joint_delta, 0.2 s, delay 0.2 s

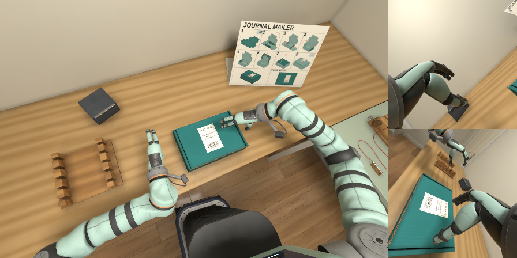R joints 49 48 -27 108 107 -89 8, 480 -122 175, 3 7 -100, 33 94 8, 81, tips 12 -11 103, 18 88 105, 4 90 106. L joints 45 61 -59 137 10 -100 118, 494 182 187, 71 2 -71, -71 -3 -71, 60, tips 13 -3 105, 18 -75 105, 3 -76 105. Torso joints 246. Base. Camera 294 147 774, 33 -18 -93, -27 -96 9

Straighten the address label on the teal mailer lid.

R436565611441566524400500t500500500i500501500m500501500 L500499500499500500500499t500500500i500500500m500500500 B500500500
